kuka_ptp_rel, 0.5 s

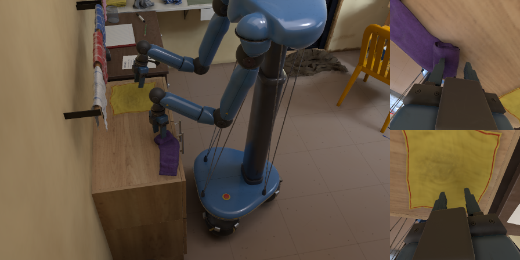R joints 9 11 107 4 -106 -28, 524 -273 883, 21 3 -98, 34 -94 4, 45. L joints -22 8 103 -6 -112 51, 452 91 839, 2 9 -100, 53 -85 -7, 48. Torso joints 671. Base. Camera 518 1367 2124, -13 -70 -71, -98 18 1

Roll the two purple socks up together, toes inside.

R: PTP_REL {A1 -0.04, A2 0.04, A3 -0.06, A4 -0.02, A5 0.00, A6 0.03}
L: PTP_REL {A1 0.00, A2 2.53, A3 -7.25, A4 -0.10, A5 -1.23, A6 -0.03}
